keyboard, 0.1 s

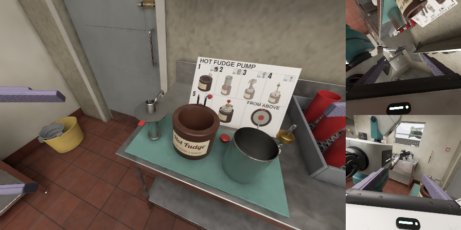R 273 145 105, -100 7 0, 0 -1 100, 128. L -200 159 131, 99 7 10, -6 -40 91, 128. Base. Camera 488, 0 67 75, 100 0 0

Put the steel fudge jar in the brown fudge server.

R> a5 f6 w10 k2 q1
